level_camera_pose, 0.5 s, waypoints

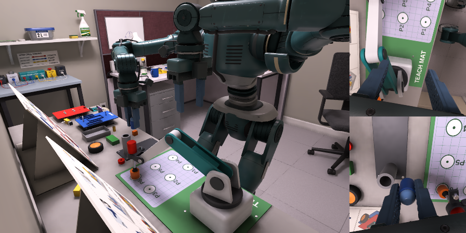R -156 313 701, 1 100 0, 84 -1 -55, 22. L 35 191 541, 0 100 -1, 80 1 60, 56. Base. Camera 452, -1 38 92, 100 3 0
R461578425501600500584499445022 L509548385500600499580501560056 B500500500

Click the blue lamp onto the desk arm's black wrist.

R462578407501600499584499445013
